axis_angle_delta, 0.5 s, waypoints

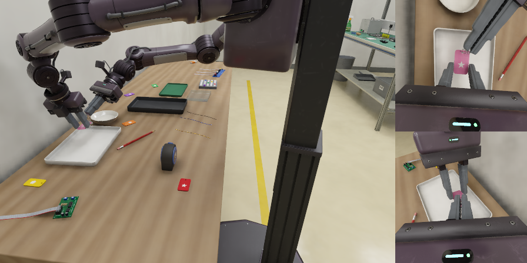R 590 159 97, 15 85 -51, 98 -18 0, 2. L 587 208 68, -5 -38 -92, -95 -25 16, 30. Base. Camera -82 790 456, 34 -82 -46, -92 -39 1

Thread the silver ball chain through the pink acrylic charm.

right position: -0.1 -0.4 -1.9; rotation: -0.24 -0.93 -0.27 0.1; gripper: 0.6
left position: 0.0 0.1 -0.6; gripper: 2.8
base: 0.0 0.0 0.0
